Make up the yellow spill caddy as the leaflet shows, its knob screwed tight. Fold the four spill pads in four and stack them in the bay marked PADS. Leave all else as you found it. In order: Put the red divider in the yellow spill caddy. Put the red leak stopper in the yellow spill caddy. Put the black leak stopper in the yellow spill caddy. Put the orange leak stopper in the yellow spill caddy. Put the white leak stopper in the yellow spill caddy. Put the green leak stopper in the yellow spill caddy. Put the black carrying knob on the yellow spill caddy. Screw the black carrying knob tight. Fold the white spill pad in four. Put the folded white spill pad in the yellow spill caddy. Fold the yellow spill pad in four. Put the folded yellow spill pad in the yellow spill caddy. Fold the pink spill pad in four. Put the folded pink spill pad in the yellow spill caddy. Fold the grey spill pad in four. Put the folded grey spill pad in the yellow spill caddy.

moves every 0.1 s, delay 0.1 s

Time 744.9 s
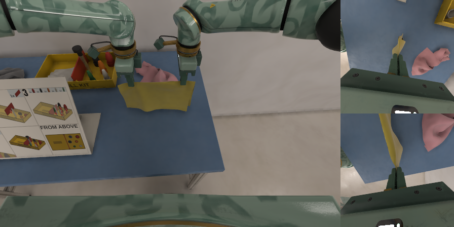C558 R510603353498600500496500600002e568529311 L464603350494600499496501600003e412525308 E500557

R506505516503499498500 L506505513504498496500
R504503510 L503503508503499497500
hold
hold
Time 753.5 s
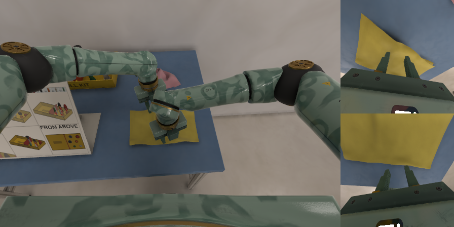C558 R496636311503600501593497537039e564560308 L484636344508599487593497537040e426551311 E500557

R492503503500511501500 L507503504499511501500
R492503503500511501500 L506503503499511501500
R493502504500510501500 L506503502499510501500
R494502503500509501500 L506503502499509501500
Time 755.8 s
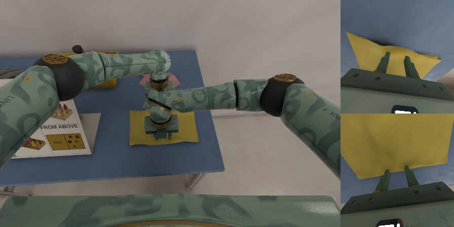C558 R491642314501600500600499505039e560567305 L489639347501598483600500506040e440557310 E500557

R502511497
R501505499
hold
hold
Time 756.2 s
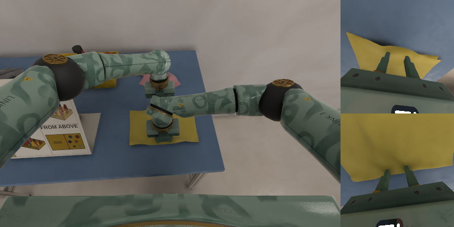C558 R491646314500600500600500506039e560570304 L489639347501598483600500506040e440557310 E500557

hold
R500501499
R500502500
R500502500
R500502499
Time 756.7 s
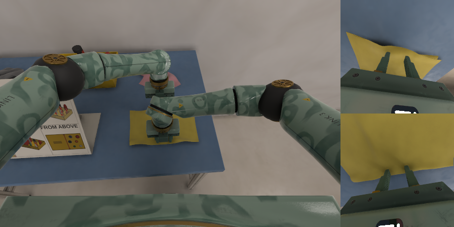C558 R491646314500600500600500506039e560570304 L489639347501598483600500506040e440557310 E500557

R500502499
R500502500
R500502500
R500502499
hold
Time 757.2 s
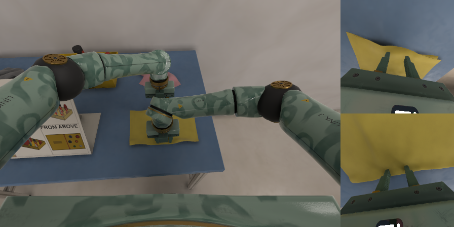C558 R491647314500600500600500506039e560571304 L489639347501598483600500506040e440557310 E500557

hold
R500502500500500500490
R500502500500500500490
R500502499500500500490
R500502499500500500490
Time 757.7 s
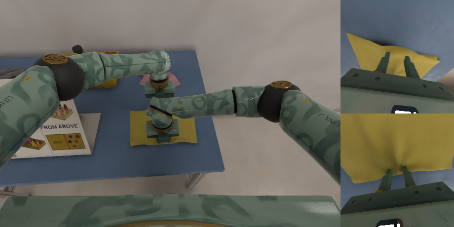C558 R491647314500600501600500506020e560571304 L489639347501598483600500506040e440557310 E500557

R501502499500500500490
R501502499500500500490
R501502500500500500495
R501503500500500500495
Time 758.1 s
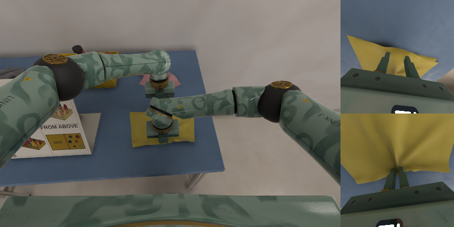C558 R491647314500600501600500506007e560571304 L489639347501598483600500506040e440557310 E500557

hold
R501502499
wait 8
R501497498
R501495496
